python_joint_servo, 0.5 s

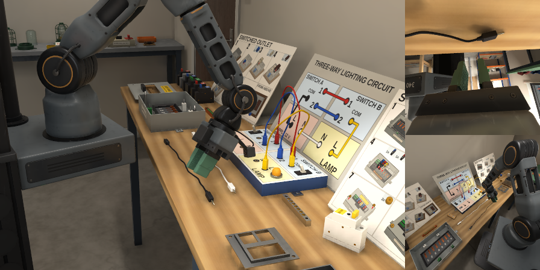R joints 44 39 112 -26 60 -22, 252 -286 69, -58 4 -81, -6 -100 0, 23. Torso joints 564. Base. Camera -266 -1045 492, 54 77 -35, 82 -57 1
arm.servo_j([0.773, 0.684, 1.950, -0.449, 1.054, -0.376])
arm.gripper.move(0.023)
torso.move(0.564)
base.move(0.000, 0.000, 0.000)

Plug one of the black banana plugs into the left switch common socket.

arm.servo_j([0.608, 0.634, 2.111, -0.835, 0.970, -0.445])
